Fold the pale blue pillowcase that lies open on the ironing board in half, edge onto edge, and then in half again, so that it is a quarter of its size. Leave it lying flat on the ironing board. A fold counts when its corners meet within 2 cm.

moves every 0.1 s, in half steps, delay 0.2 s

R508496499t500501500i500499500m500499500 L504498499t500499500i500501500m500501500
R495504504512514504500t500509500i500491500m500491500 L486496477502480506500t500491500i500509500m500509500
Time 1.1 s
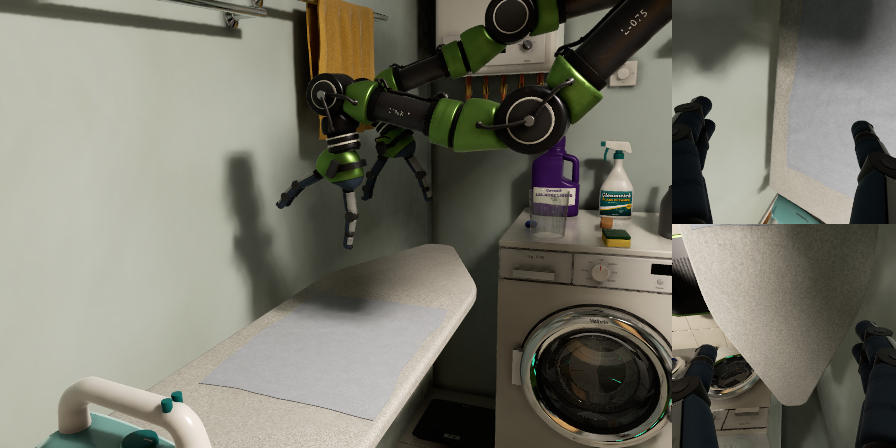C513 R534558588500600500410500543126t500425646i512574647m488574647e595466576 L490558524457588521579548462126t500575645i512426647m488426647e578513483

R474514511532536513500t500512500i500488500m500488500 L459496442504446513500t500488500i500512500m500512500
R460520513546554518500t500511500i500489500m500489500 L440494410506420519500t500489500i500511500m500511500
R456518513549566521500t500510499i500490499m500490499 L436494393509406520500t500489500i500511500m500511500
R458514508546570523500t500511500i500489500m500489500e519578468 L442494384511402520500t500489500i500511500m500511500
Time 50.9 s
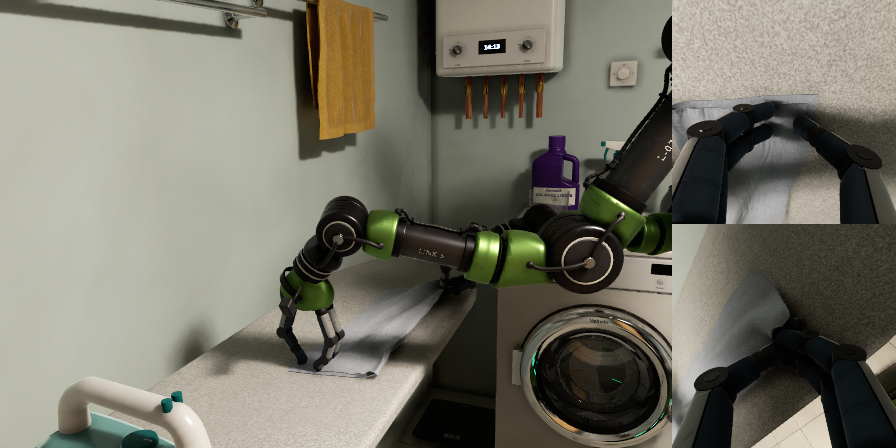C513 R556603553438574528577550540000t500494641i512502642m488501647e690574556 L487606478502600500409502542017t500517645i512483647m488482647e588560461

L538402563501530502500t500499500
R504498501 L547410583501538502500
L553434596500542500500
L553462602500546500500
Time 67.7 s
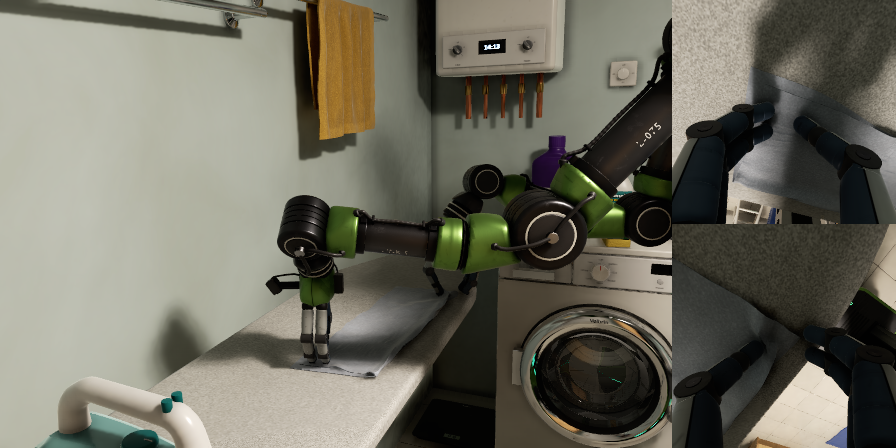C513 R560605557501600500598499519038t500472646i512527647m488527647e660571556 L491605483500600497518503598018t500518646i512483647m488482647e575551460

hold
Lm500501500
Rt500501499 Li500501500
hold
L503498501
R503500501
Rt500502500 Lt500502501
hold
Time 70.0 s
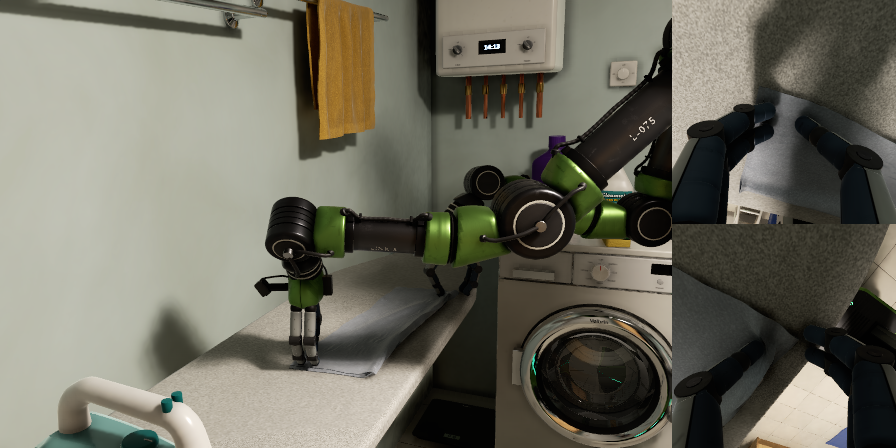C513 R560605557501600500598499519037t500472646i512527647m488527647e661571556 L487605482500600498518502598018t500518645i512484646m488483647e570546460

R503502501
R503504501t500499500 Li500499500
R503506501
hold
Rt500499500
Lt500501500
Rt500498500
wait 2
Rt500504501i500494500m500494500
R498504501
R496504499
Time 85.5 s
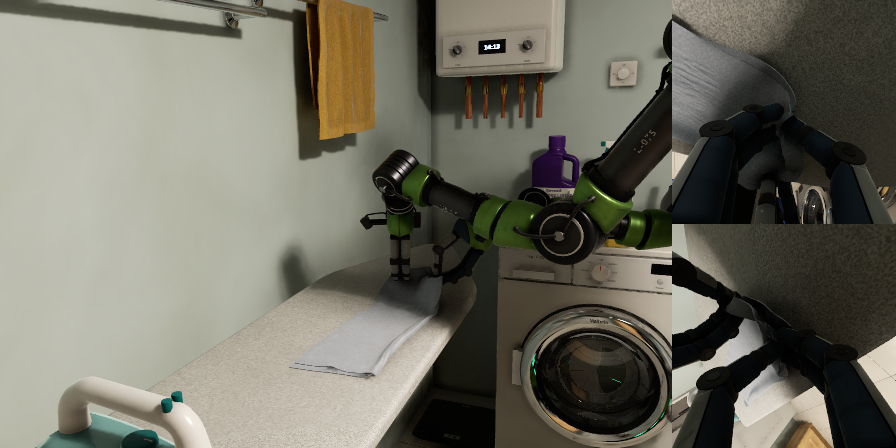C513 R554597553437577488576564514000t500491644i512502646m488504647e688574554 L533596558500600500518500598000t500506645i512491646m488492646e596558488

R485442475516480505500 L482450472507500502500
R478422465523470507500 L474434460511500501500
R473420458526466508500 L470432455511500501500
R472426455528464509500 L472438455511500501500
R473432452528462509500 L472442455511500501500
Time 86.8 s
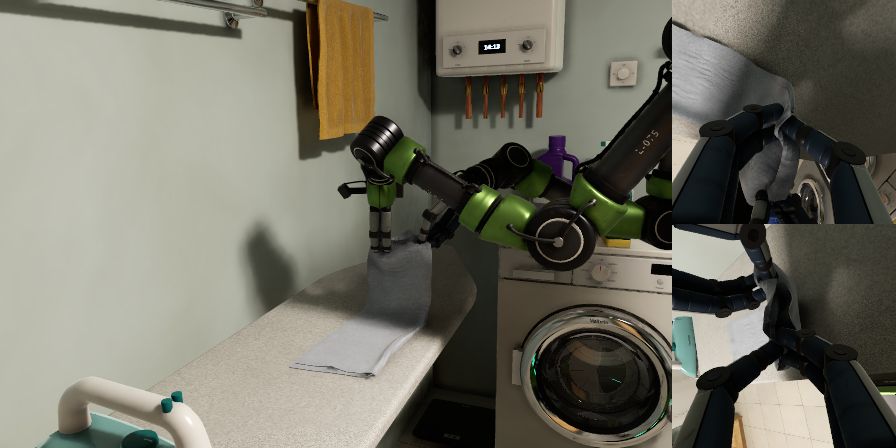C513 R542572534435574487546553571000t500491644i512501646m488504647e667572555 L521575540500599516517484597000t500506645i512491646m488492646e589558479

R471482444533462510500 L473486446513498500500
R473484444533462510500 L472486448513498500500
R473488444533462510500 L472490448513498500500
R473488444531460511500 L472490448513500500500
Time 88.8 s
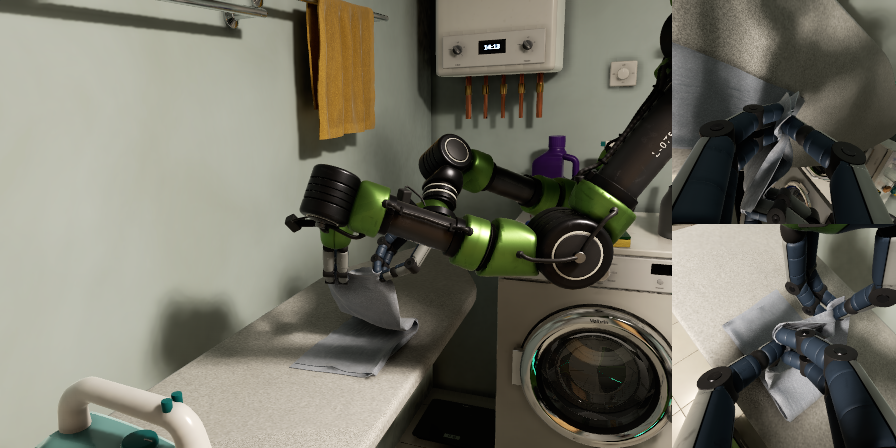C513 R518576494431570482453474584000t500492644i512502646m488504647e629555540 L499578502498588547513454588000t500506645i512492646m488492646e582557457

R485546461522476508500 L480540467506498500500
R485546461520478508500 L480542467506498500500
R487548460516482505500 L481544468506498500500
R487550460514484504500 L482546470
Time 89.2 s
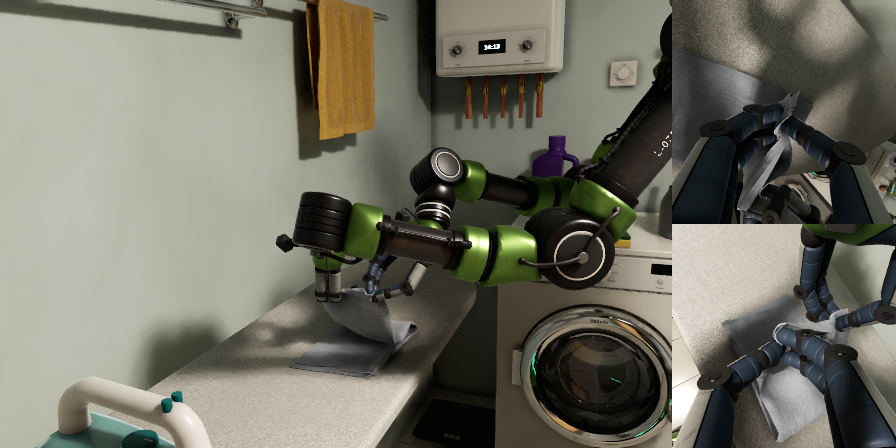C513 R515583488430569482443461573000t500492644i512502646m488504647e625552536 L496584496498586551512449585000t500506645i512492646m488492646e581556454

R487552462511488502500 L482550470
R488550464509490503500 L482548472503498501500
R494534475505492503500 L489536480
R501518485
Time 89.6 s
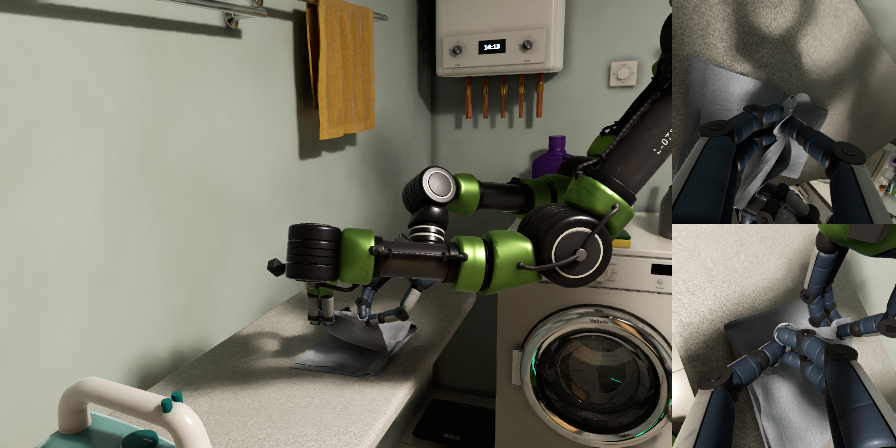C513 R511591482430569482438454564000t500492644i512502647m488504647e621547532 L493592491498584554512447584000t500506645i512492646m488492646e578554451

hold
R508500497
L500498506
hold
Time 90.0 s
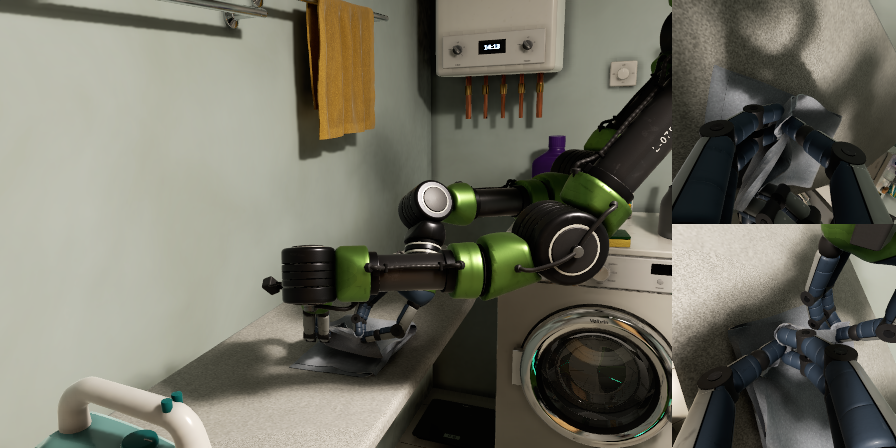C513 R509596479430569481437452560000t500492644i512502647m488504647e619544530 L491597488498584555511446583000t500506645i512492646m488492646e577553450

hold
R503500495489510499500 L498500501
R499502492480520498500 L497502497
R497506491472526499500 L496504495
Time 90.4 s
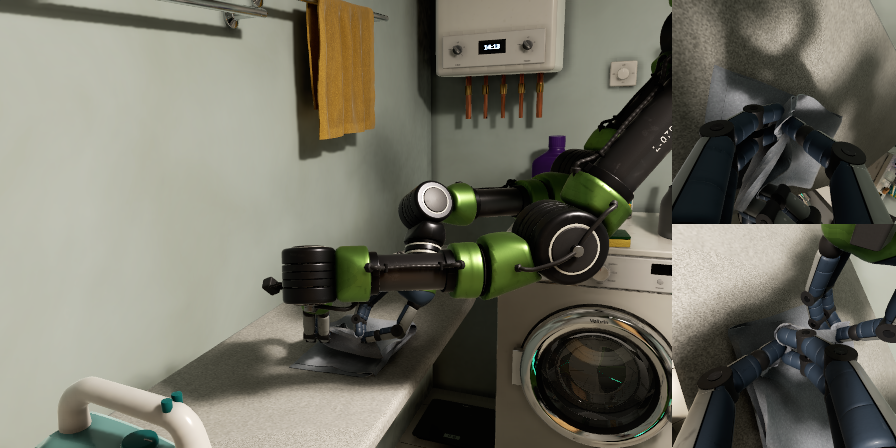C513 R509596479430569481437452561000t500492644i512502647m488504647e619544530 L491597488498584554511446584000t500506645i512492646m488492646e577552450

R496506489470530499500 L496506493
R497508491468530500500 L496508493
R497508491468532498500 L495508491
R495510491468532498500 L497510491
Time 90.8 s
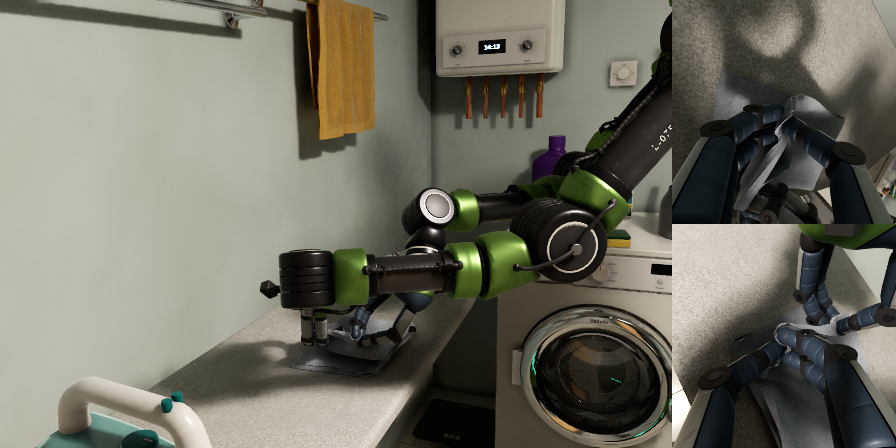C513 R508597477428567482446461575000t500492644i512502647m488504647e620545531 L490598486497584554511446583000t500506645i512492646m488492646e576552449

R495510491468532498500 L497510491
R497512491470530498500 L497512491
R496514489470530499500 L496514489
R498516488470530499500 L496516489
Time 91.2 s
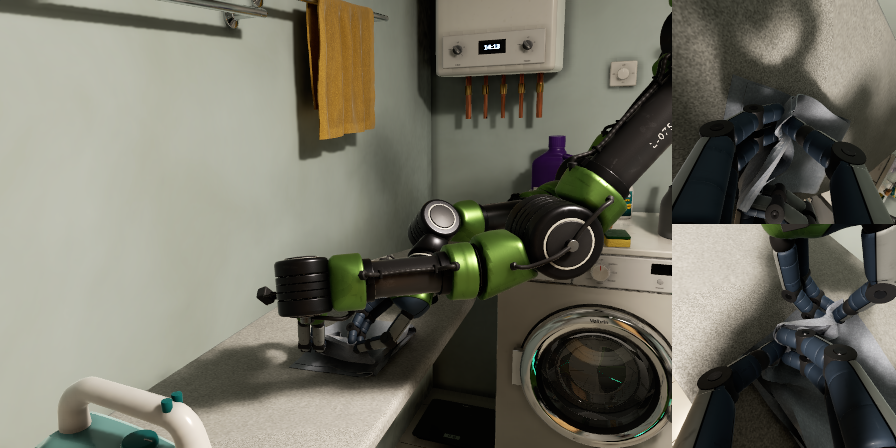C513 R507599475425564484460476589000t500492644i512502647m488504647e622547531 L489600484497584554511446583000t500506645i512492646m488492646e574550448

R498516488470530499500 L496514489
R500512494478522499500 L497510492
hold
R503500501
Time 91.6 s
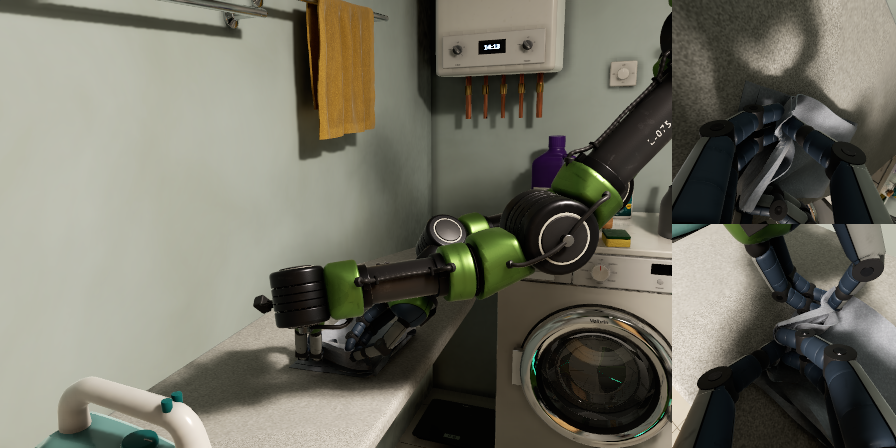C513 R506602473423562486475492597000t500492644i512502647m488504647e623548530 L488603482497584554511446583000t500506645i512492646m488492646e572548447

hold
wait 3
L505496503
R504496501
hold
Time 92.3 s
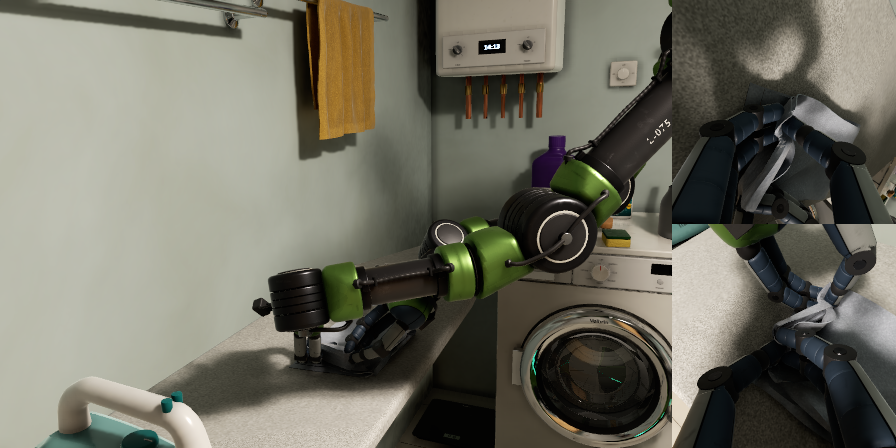C513 R506602473423562486479495598000t500492644i512502647m488504647e623548530 L487604482497584554511446584000t500506645i512492646m488492646e571547447

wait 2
Rm500474485
Rt500520488i500485490m500483490
Rt500503497i500502497m500500497
Rt500490501i500515500m500513500
Rt500487502i500517501m500514500
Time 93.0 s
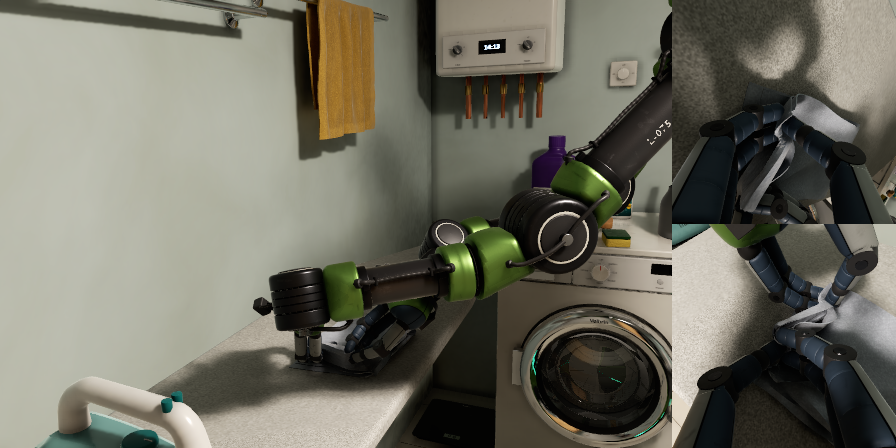C513 R506602473423562486479495598000t500492644i512502646m488504647e624548530 L488603482497584554511446584000t500506645i512492646m488492646e572548447

Rt500486503i500516501m500514501
Rt500494501i500508500m500507500
Rt500499500i500502500m500502500
Ri500499500m500499500
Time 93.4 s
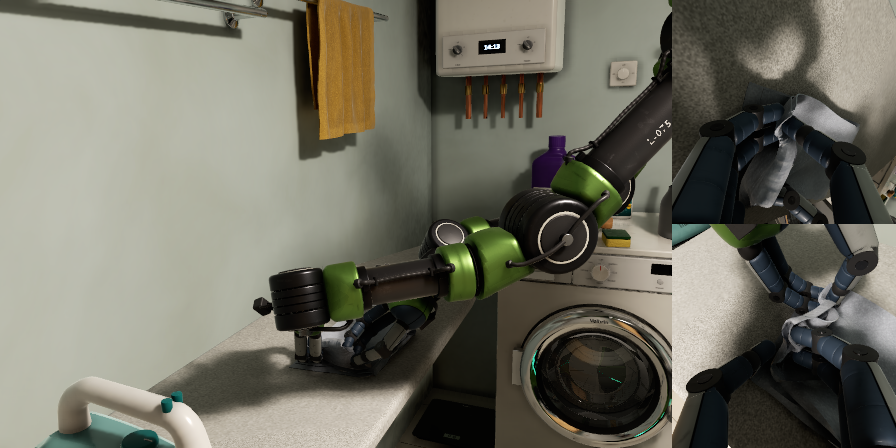C513 R506602473423562486479495598018t500481645i512517646m488517646e624548530 L488603482497584554511446584000t500506645i512492646m488492646e572548447

hold
R507494502t500501500
R526474502
R549452500
R563430504504498501500
R567416511508494499500
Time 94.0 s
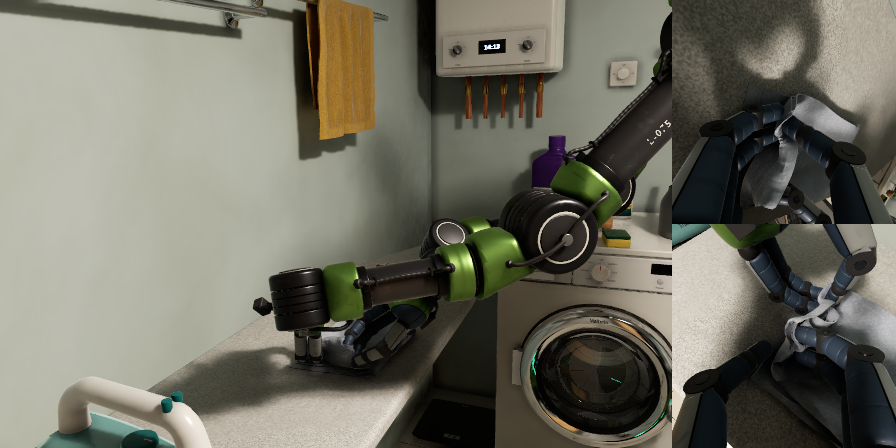C513 R506601473423562486479495598021t500481645i512519646m488518646e625549530 L488603482497584554511446584000t500506645i512492646m488492646e572548447

R559410518510492499500
R550412523510492499500
R540420525509494497500
R530430526508494497500
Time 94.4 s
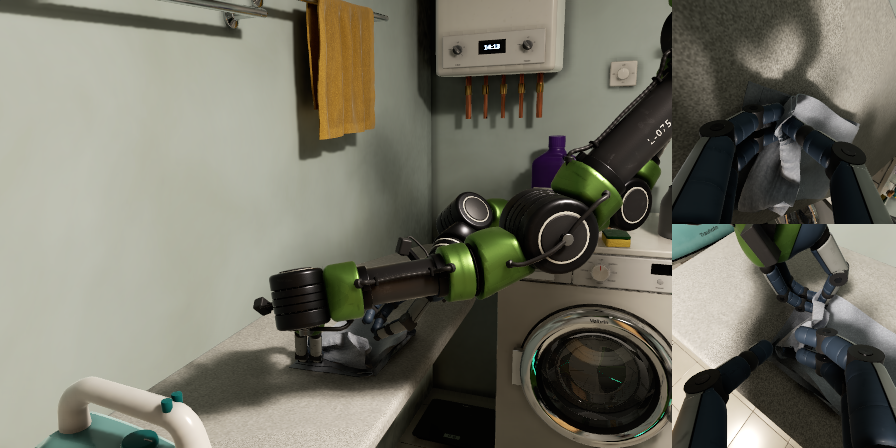C513 R516590474423563486476492597021t500481645i512519646m488518646e634557533 L488603482497584554511446584000t500506645i512492646m488492646e572548447

R519450519506496498500
hold
hold
hold
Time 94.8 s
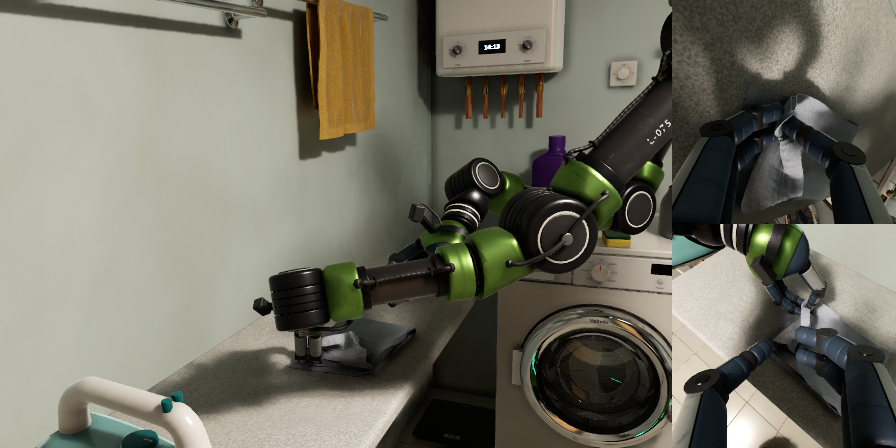C513 R521578478425564487473488595021t500481645i512519646m488518646e637559535 L488603482497584554511446584000t500506645i512492646m488492646e572548447

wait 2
L503496503t500470480i500524487m500524487
L502492499t500481488i500515492m500515492
L499480485t500500497i500500498m500500498
L495470466t500513500i500490500m500490500
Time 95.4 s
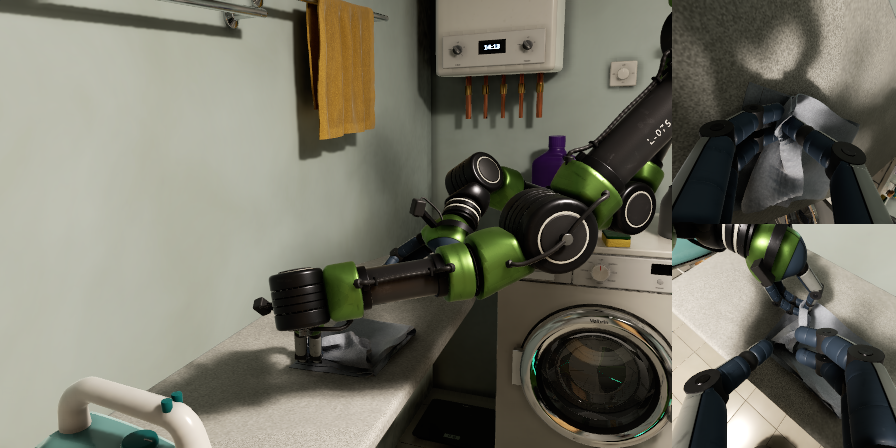C513 R522577478425565487472487595021t500481645i512519646m488518646e636559535 L488603482497584554511446584000t500506645i512492646m488492646e572548447

L490466446t500515501i500489501m500488501
L485468436t500515502i500489501m500488501
L486466439495500504500t500506501i500495501m500495501
L492460452491500505500i500499500
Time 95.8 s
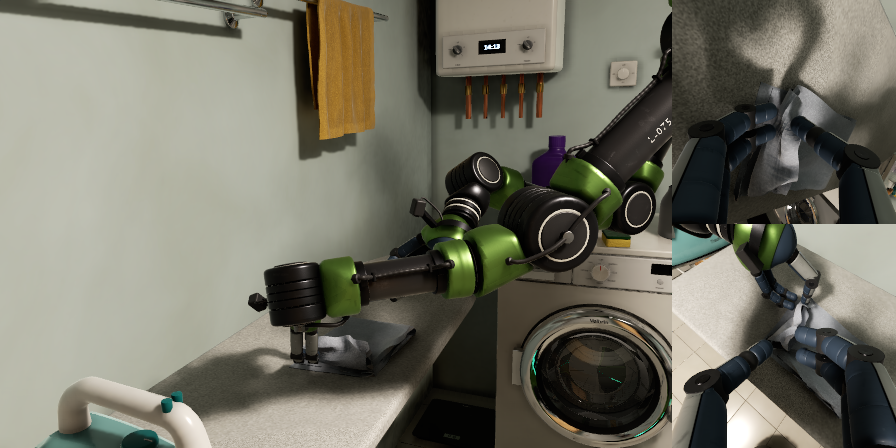C513 R522577478425565487472487595021t500481645i512519646m488518646e636559535 L486599477497584554511446584017t500517645i512483646m488484646e571547445

L497450467485500507500t500499500m500501500
L503442478484500508500i500501500
L504438486484500508500
L506440492485500507500
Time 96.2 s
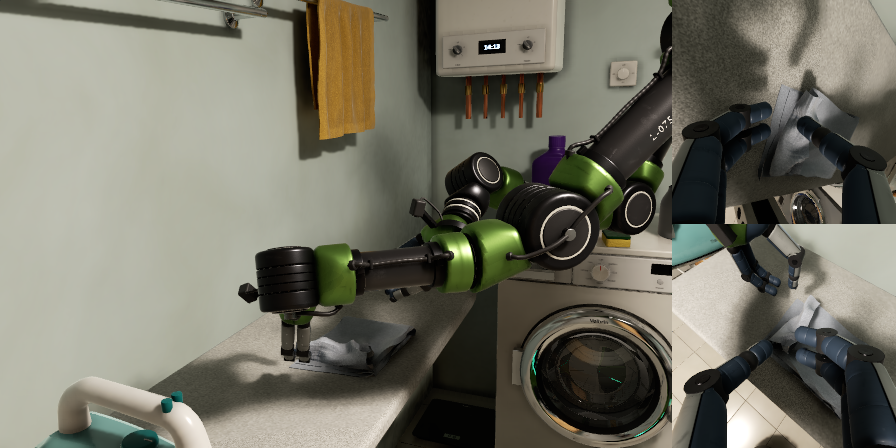C513 R522577478425565487472487595021t500481645i512519646m488518646e637559535 L484593469495586550513451586023t500521645i512480646m488480647e569545442

L505456496
hold
hold
hold
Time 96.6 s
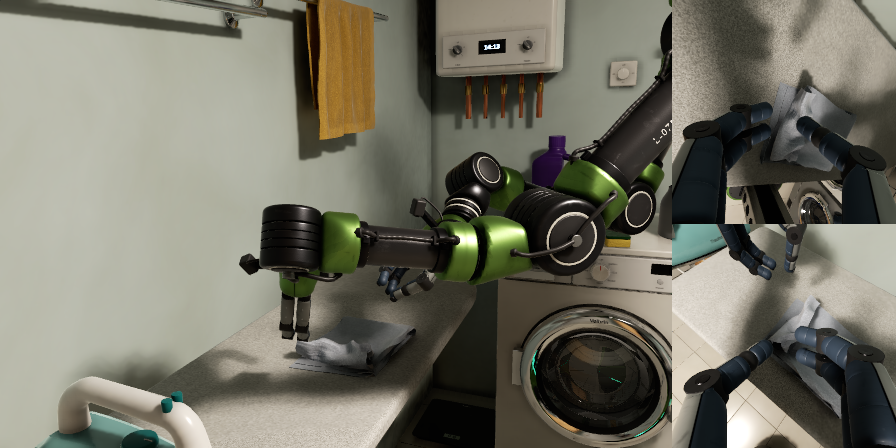C513 R522577478425565487472487595021t500481645i512519646m488518646e637559535 L484585467492590544514458589023t500521645i512481646m488481647e572547443

hold
R520498533 L512498517494488496500t500509500i500491500m500491500
R535498566 L522498533489474491500t500517500i500483500m500483500
R549498595 L531498547485462488500t500519500i500480500m500480500
R555496608 L534496552485458488500i500486500m500486500
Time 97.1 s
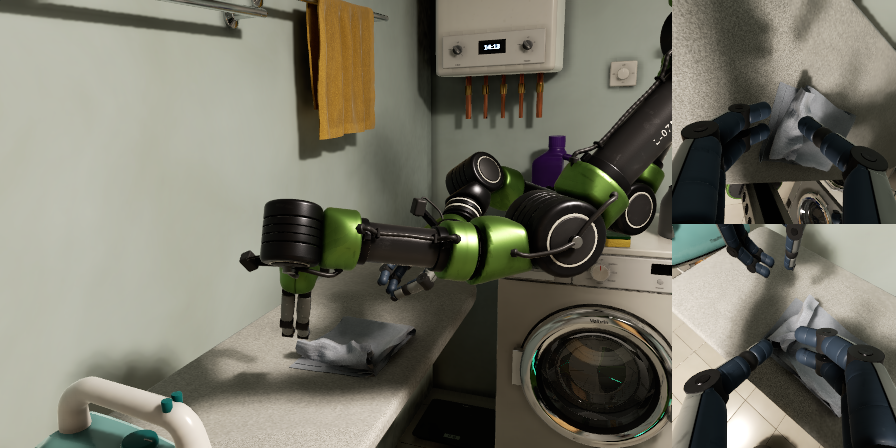C513 R524577482425565487472487595021t500481645i512519646m488518646e639561537 L485585469491591541509460591037t500528646i512474647m488474647e574549444

R559498611 L534496552485456488500
R559498611 L533498548485456486500
R555500608 L532500546485456486500
R554498604 L531500547485456488500
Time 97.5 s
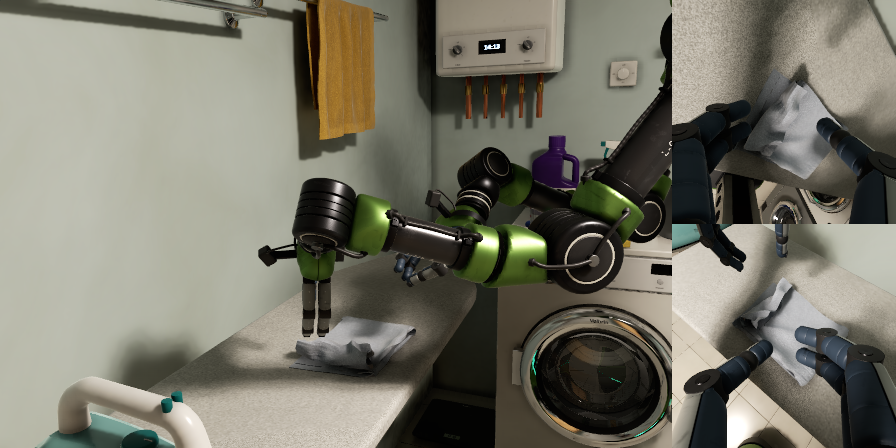C513 R531577497425565486472488595021t500481645i512519646m488518646e646565543 L490585476489594532487467594063t500541645i512461647m488461647e581556449

R550500597 L531500549484456489500
R546498588 L533500548484456489500
R541498579 L534502550484456489500
R537498566 L534506552485456488500
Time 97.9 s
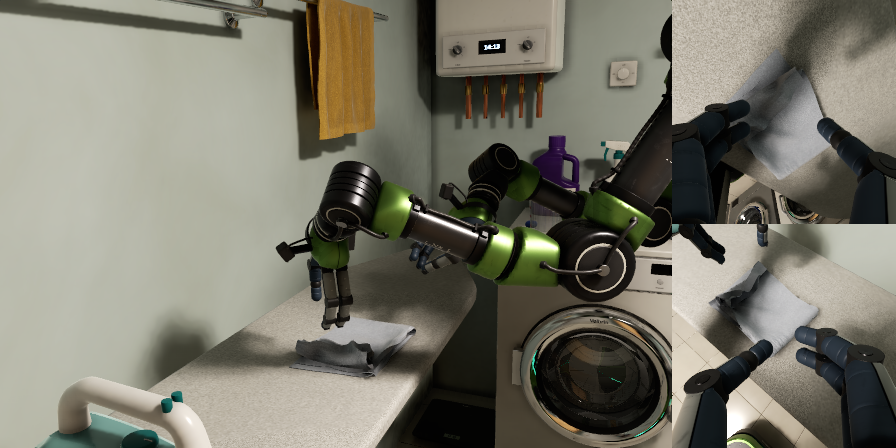C513 R540577513425565486472487595021t500481645i512519646m488518646e655570550 L494585482490597521462477590063t500541645i512460647m488460647e588561454

R524498545 L535516554485456486500
R515500525 L535524554485456486500
L533536548483458487500
L528544539484460489500
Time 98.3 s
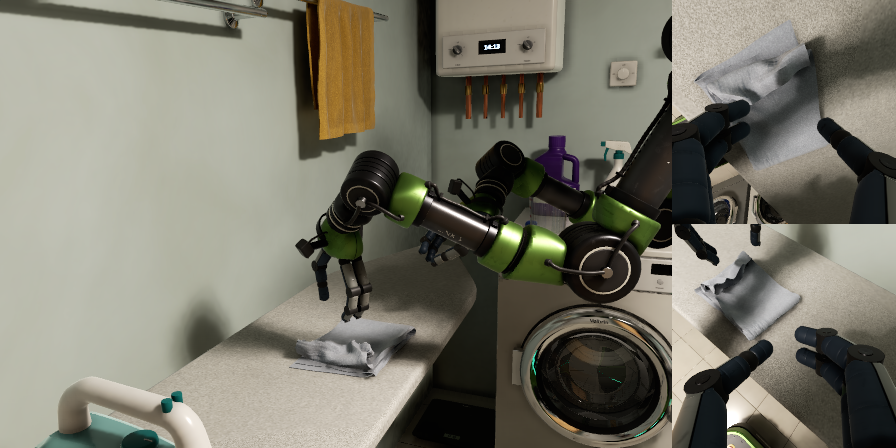C513 R545577523425565486472487595021t500481645i512519646m488518646e661571553 L500587490494599510440488579063t500541645i512460647m488460647e594564460

L519560525487468492500
L510572511492480494500
L500566494497490497500
L493548479
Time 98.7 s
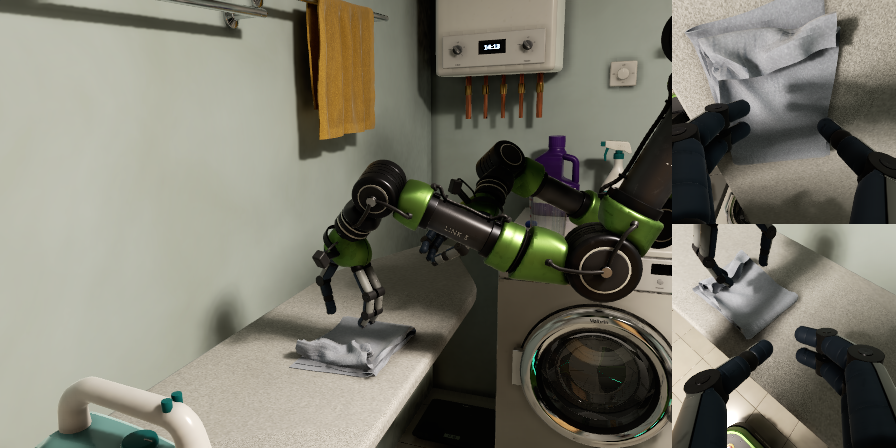C513 R545577524425565487472487595021t500481645i512519646m488518646e662571553 L504595496499600501424499565063t500541645i512460647m488460647e597565464

L486526465
L482512453
L478502446
L476500443
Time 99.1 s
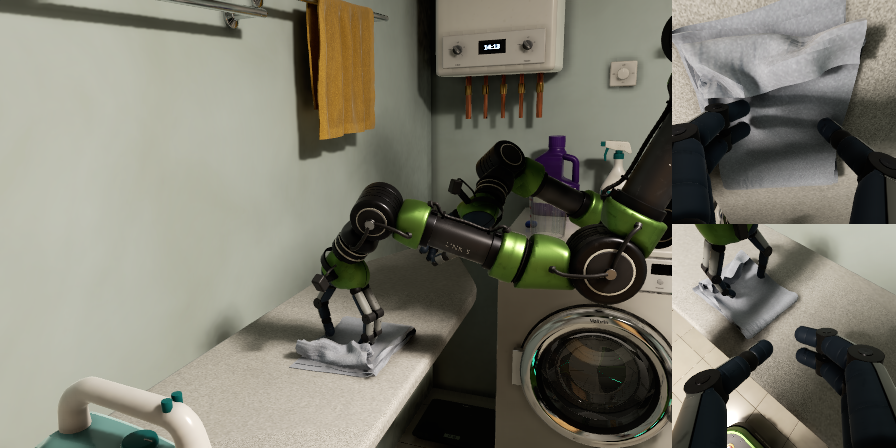C513 R545577524425565487472487595021t500481645i512519646m488518646e662571553 L502603493500600500422500563063t500541645i512460647m488460647e598566464

L473498439
L473498437
L473496437
L475496439
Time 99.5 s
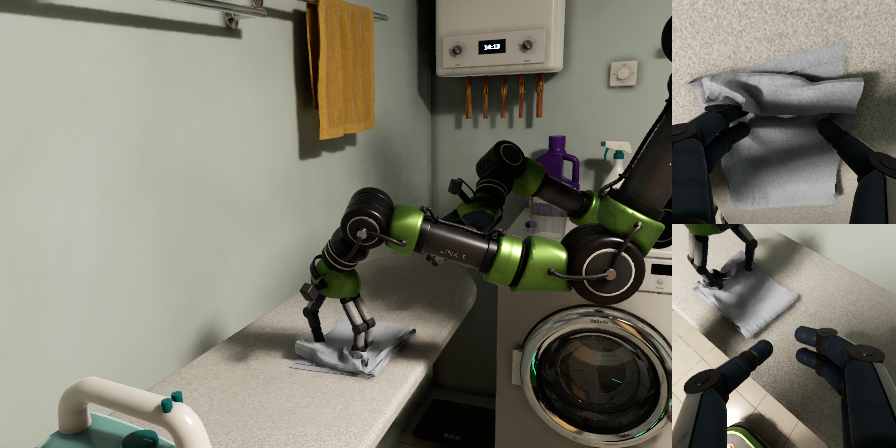C513 R545577524425565487472487595021t500481645i512519646m488518646e662571553 L498603484500600500422500563063t500541645i512460647m488460647e596565461

L476496441
L477496444
L478490446
L480482452
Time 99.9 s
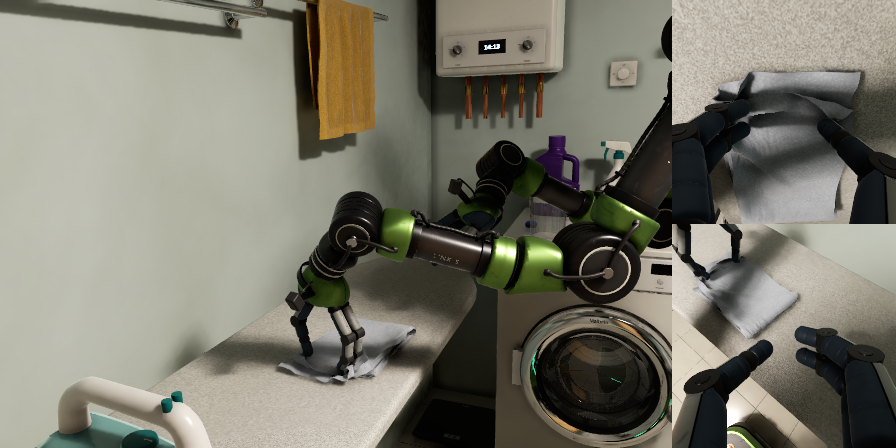C513 R545577524425565487472487595021t500481645i512519646m488518646e662571553 L493603474500600500422500563063t500541645i512460647m488460647e592563458

L485466461
L490448470
L494436483
L499434492
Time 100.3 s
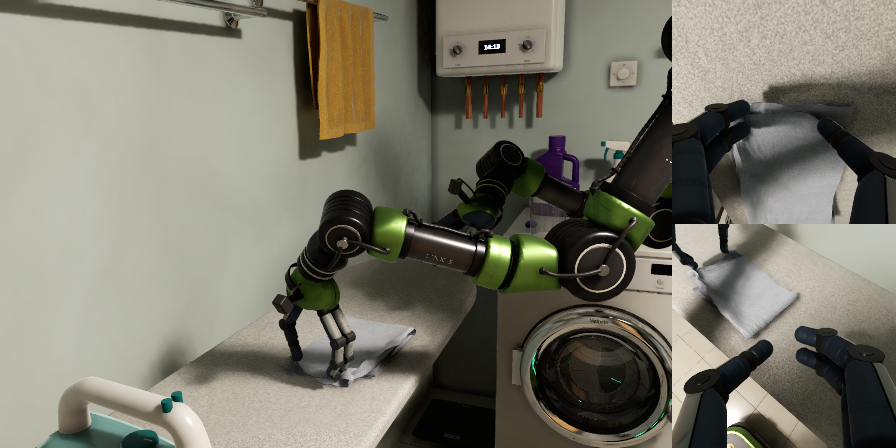C513 R545577524425565487472487595021t500481645i512519646m488518646e662571553 L490600466500600500422500563063t500541645i512460647m488460647e589561455

L502452499
L502470499
L503488501
hold
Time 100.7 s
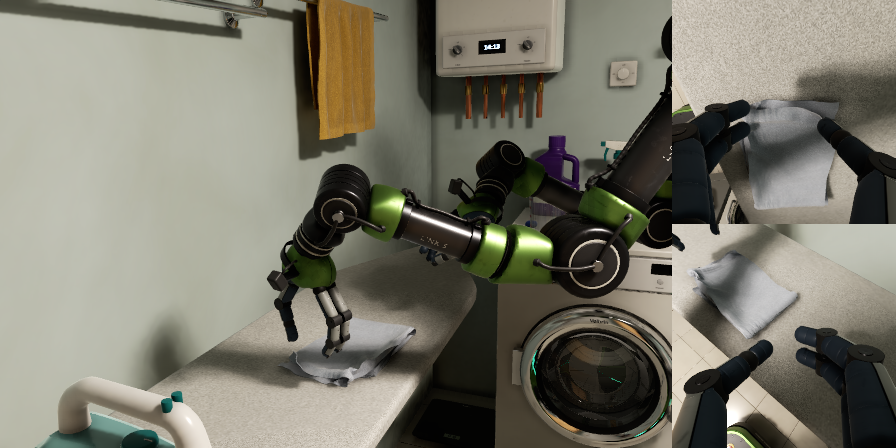C513 R545577524425565487472487595021t500481645i512519646m488518646e662571553 L489591464500600500422500563063t500541645i512460647m488460647e586559454

hold
L518498530500502500500
L535500560
L548500585500504500500
L553502594500506500500
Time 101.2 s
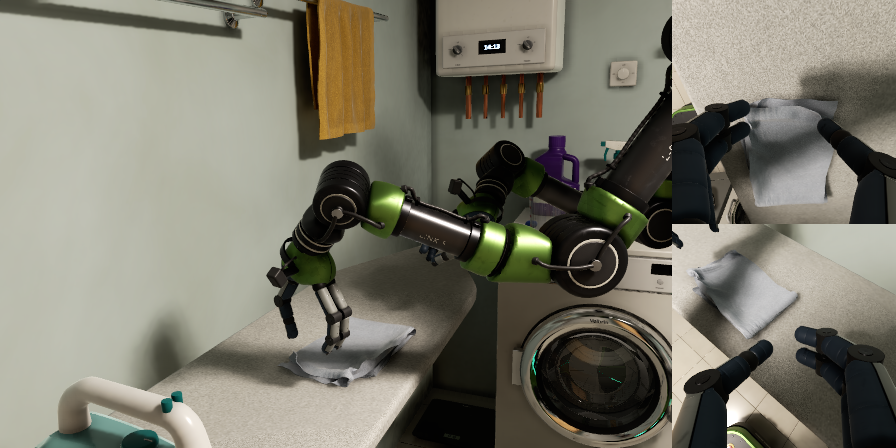C513 R545577524425565487472487595021t500481645i512519646m488518646e662571553 L489590465500600500423500563063t500541645i512460647m488460647e586559455

L553504594500506500500
L554506592501506502500
L550508586501506502500
L549510583500506500500
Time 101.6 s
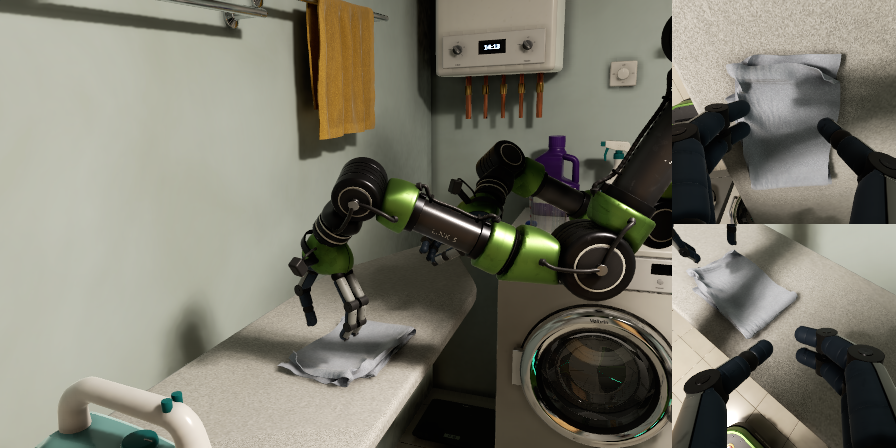C513 R545577524425565487472487595021t500481645i512519646m488518646e662571553 L497591479500600500424500565063t500541645i512460647m488460647e592563459

L545516578
L544524574500504500500
L538534563
L532544550
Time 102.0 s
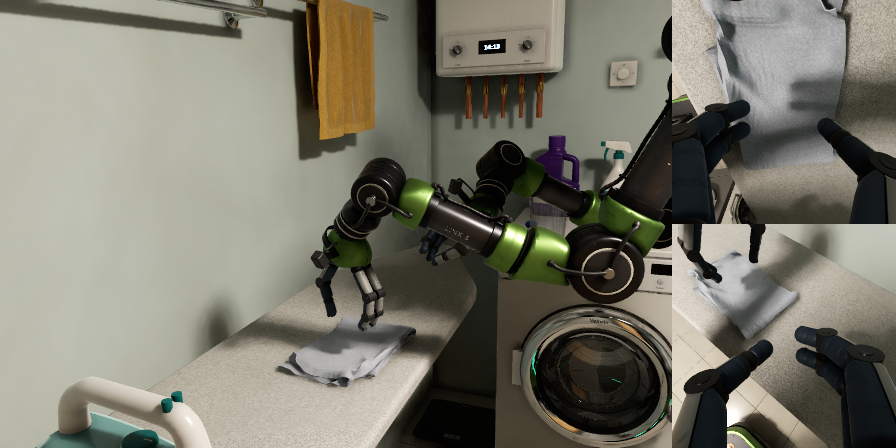C513 R545577524425565487472487595021t500481645i512519646m488518646e662571553 L504593492500600500426500568063t500541645i512460647m488460647e598565463

L522550535
L514550523
L508536512
hold
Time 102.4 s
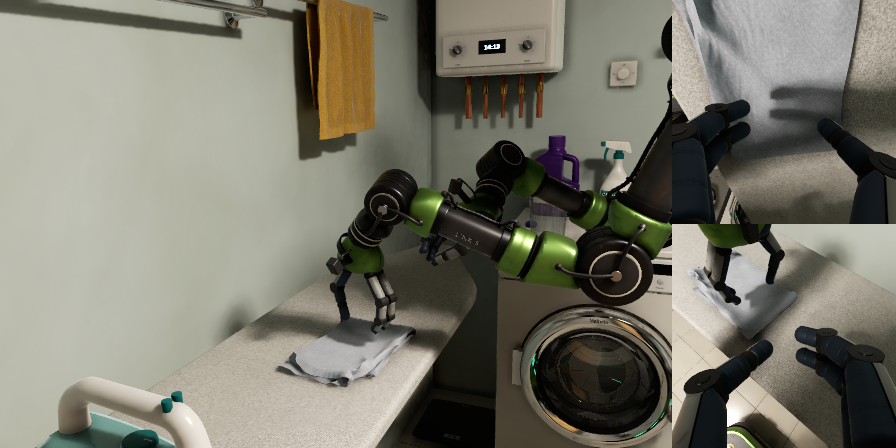C513 R545577524425565487472487595021t500481645i512519646m488518646e662571553 L510600502500600500427500568063t500541645i512460647m488460647e603567465

hold
hold
hold
hold
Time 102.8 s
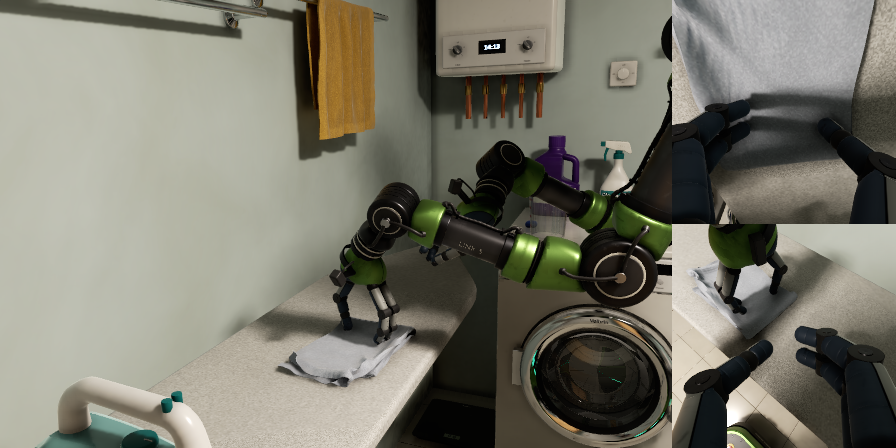C513 R545577524425565487472487595021t500481645i512519646m488518646e662571553 L510604503500600500427500568063t500541645i512460647m488460647e604568465

L502500499
L502502499
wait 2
L503500501
hold
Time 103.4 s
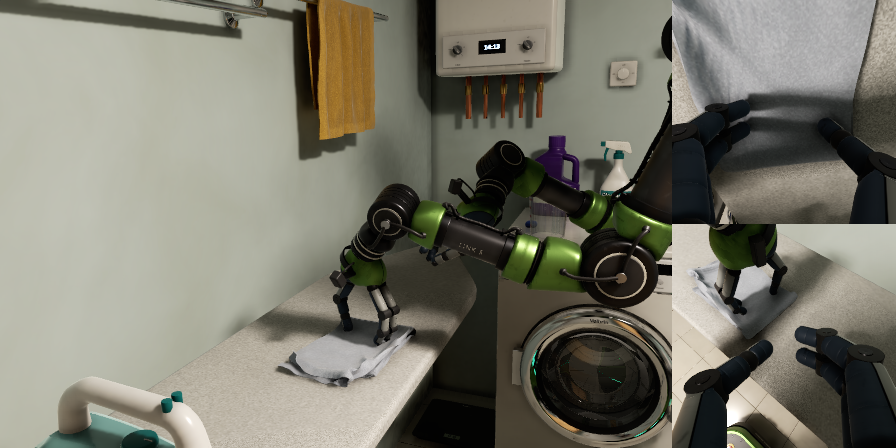C513 R545577524425565487472487595021t500481645i512519646m488518646e662571553 L510605503499600500427500568063t500541645i512460647m488460647e604568465

hold
hold
L502500499
L502502499
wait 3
L505500503500498500500
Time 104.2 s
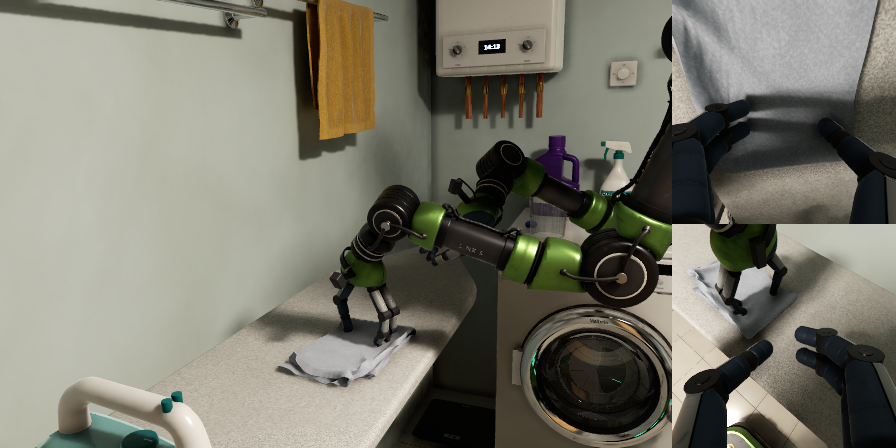C513 R545577524425565487472487595021t500481645i512519646m488518646e662571553 L510605503500600500427500568063t500541645i512460647m488460647e604568465

L506500506500496500500
L510502509500494500500
L510500511500494500500i500499500
L513500513500494500500
L513500513500494500500
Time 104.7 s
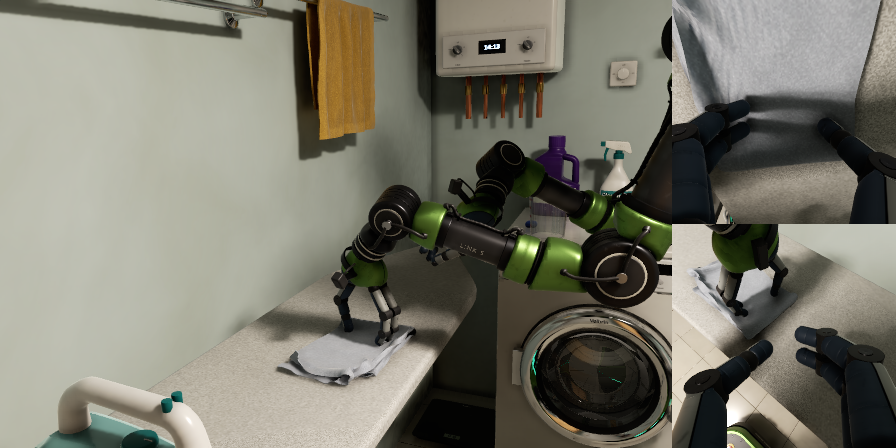C513 R545577524425565487472487595021t500481645i512519646m488518646e662571553 L511605504500600500426500567064t500541645i512460647m488460647e604568465

L513500513501492502500
L513500513501492502500
L513502513500492500500
L513502513500492500500
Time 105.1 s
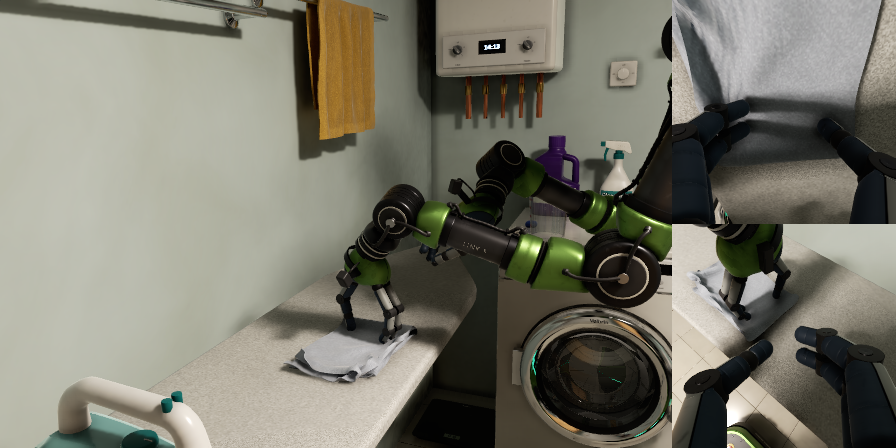C513 R545577524425565487472487595021t500481645i512519646m488518646e662571553 L512605505499600500423500564064t500541645i512460647m488460647e606568466

L510500511
hold
hold
hold
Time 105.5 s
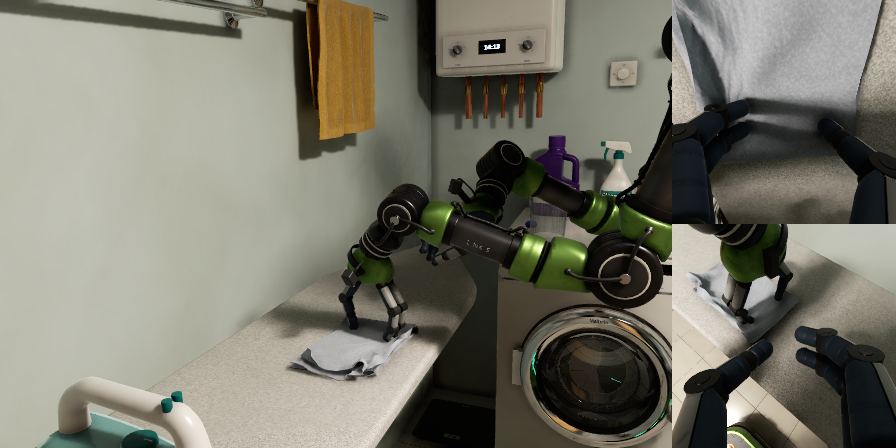C513 R545577524425565487472487595021t500481645i512519646m488518646e662571553 L514605507500600499421500561064t500541645i512460647m488460647e607569466

hold
L501474497
L497448491
L480432467500502500500
L462436439500504500500
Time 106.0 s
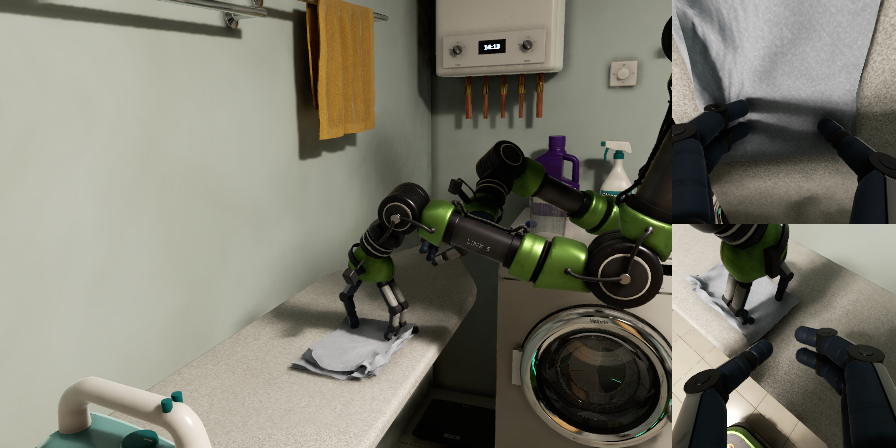C513 R545577524425565487472487595021t500481645i512519646m488518646e662571553 L514604507500600499421500561064t500541645i512460647m488460647e607569467

L451448417
L447460410500504500500
L448470414
L452476421
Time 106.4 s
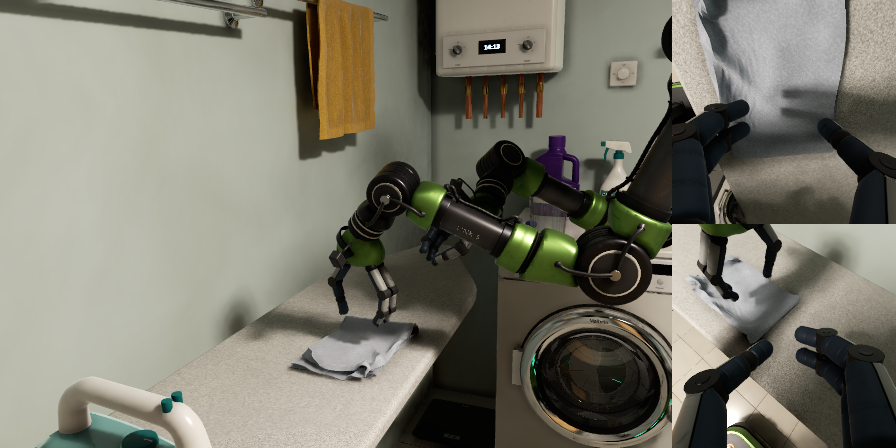C513 R545577524425565487472487595021t500481645i512519646m488518646e662571553 L508594498500600500422500562064t500541645i512460647m488460647e602567466

L460482431
L468488441
L478492461
hold
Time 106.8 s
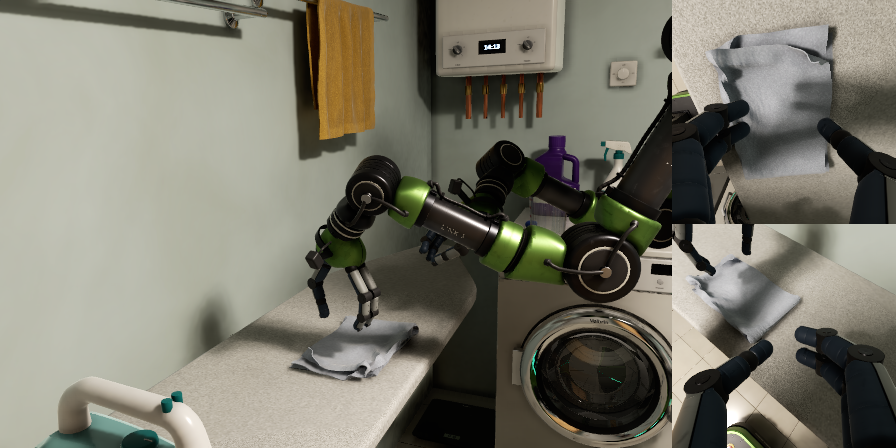C513 R545577524425565487472487595021t500481645i512519646m488518646e662571553 L500591486500600500422500563064t500541645i512460647m488460647e595564462

hold
hold
hold
L503516501500488500500
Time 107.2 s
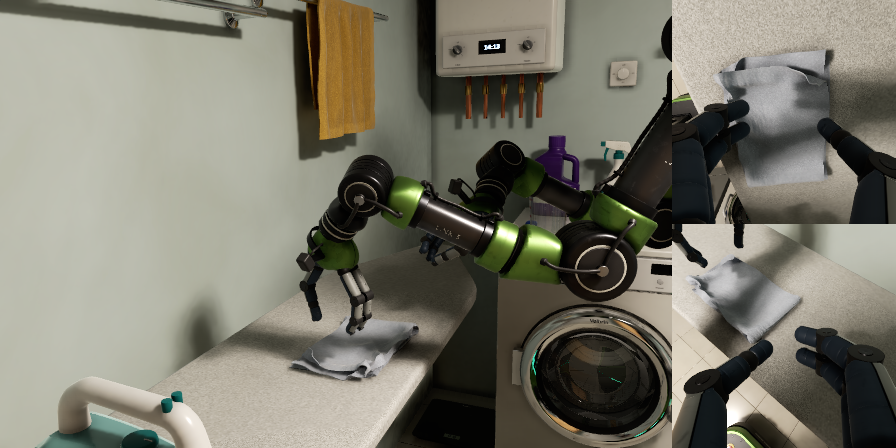C513 R545577524425565487472487595021t500481645i512519646m488518646e662571553 L498590482500600500422500563064t500541645i512460647m488460647e593563461

L502534499499474498500
L502552499499466498500
L502556499499466498500
L504554501500472500500
L504548501498480501500
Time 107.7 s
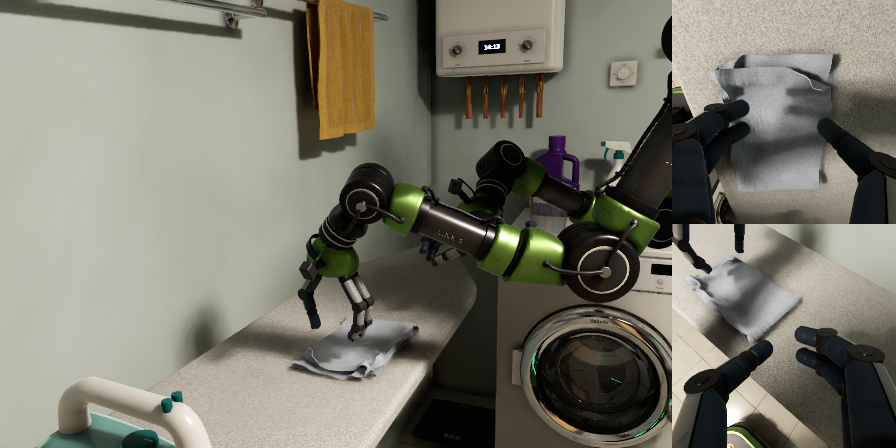C513 R545577524425565487472487595021t500481645i512519646m488518646e662571553 L498596482501600500415501552064t500541645i512460647m488460647e595564461

L504532501
hold
L503504501500498500500
hold
